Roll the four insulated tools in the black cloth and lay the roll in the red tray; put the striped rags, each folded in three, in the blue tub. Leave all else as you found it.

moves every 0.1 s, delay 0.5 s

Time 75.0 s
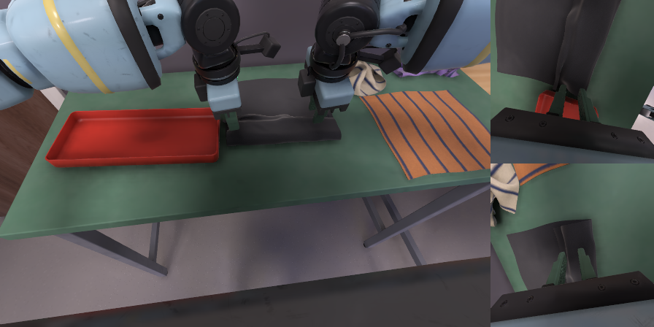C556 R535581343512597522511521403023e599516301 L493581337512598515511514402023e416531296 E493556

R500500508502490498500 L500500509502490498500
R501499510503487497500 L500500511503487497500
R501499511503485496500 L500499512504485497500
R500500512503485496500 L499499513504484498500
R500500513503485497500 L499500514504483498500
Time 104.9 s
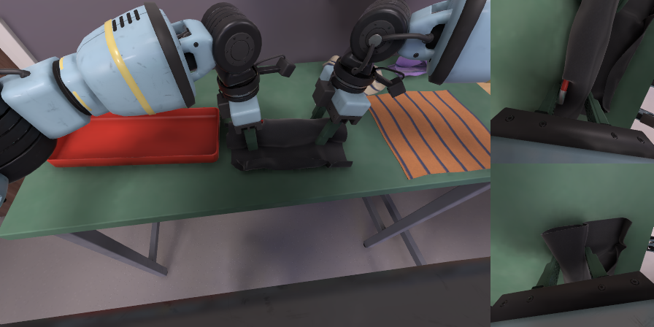C556 R537590338483598498511500401045e609522296 L502590334517599502511500401044e425543298 E493556

R492478501 L493478502e494486499
R490480500 L491479502
R489481500 L489480501
R488481500 L488480501
R487482501e489488503 L487481502500499499505
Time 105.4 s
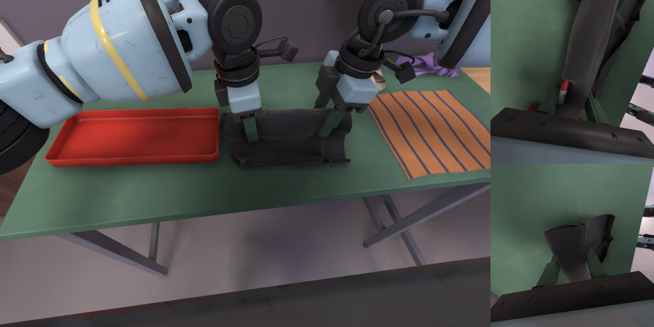C556 R536582338483598498511500401045e609519295 L502582334517599502511500401044e425540298 E493556

R488484501 L488482502
R491487500 L491486501
R494491500 L494491501
R497495500 L497495501
hold
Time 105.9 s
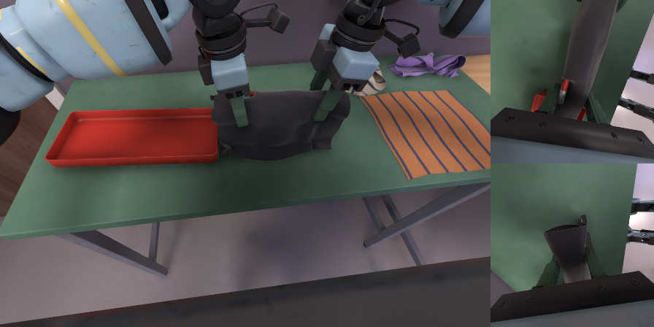C556 R531572339483598498511500401045e605515296 L496572334517599502511501401044e421534297 E493556

hold
hold
hold
hold
hold
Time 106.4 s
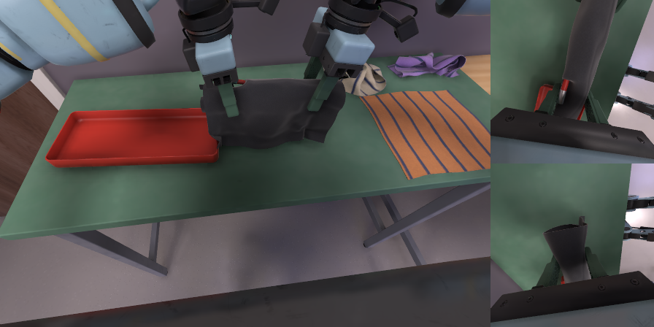C556 R527567339483598498511500401045e601511297 L493567335517598502511500401044e418532296 E493556

R500500499
hold
hold
hold
hold
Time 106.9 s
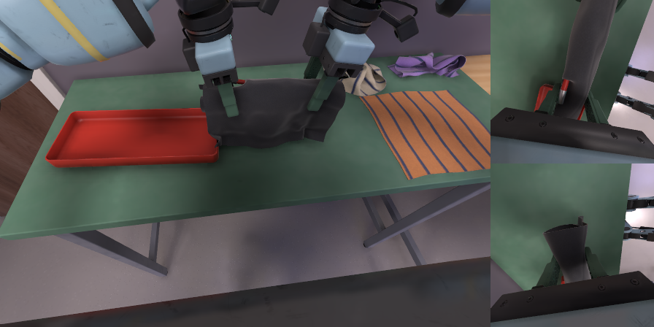C556 R527567339483598498511500401045e601511297 L493567335517598502511500401044e418532296 E493556

hold
hold
hold
hold
hold
